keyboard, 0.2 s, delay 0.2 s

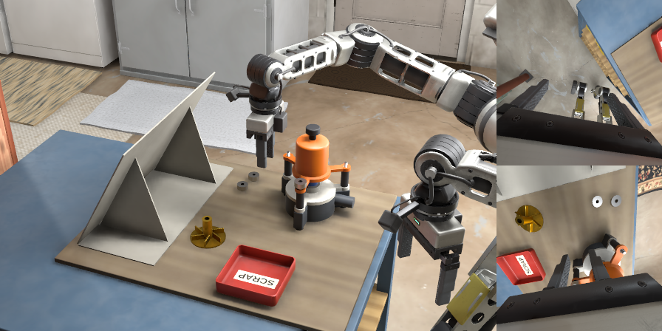R 27 799 1336, 0 100 0, 37 0 93, 36. L 267 729 856, 0 100 0, -31 0 95, 110. Base. Camera 963, -1 52 85, 100 1 0

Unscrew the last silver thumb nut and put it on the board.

R> d25 r7 s19 e22
